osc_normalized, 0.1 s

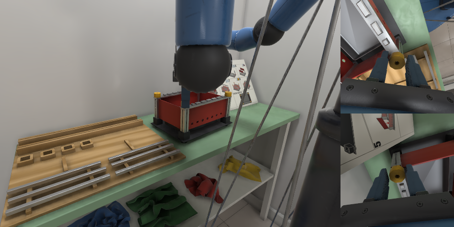R 600 -45 162, 0 1 -100, -96 -27 0, 37. L 339 134 161, 0 0 -100, -94 34 0, 37. Base. Camera -263 379 362, 89 -28 -35, -30 -95 0

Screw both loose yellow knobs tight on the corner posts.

[0.000, 0.000, 0.000, 0.000, 0.000, 0.000, 0.99, 0.000, 0.000, 0.000, 0.000, 0.000, 0.000, 1.00, 0.000, 0.000, 0.000]
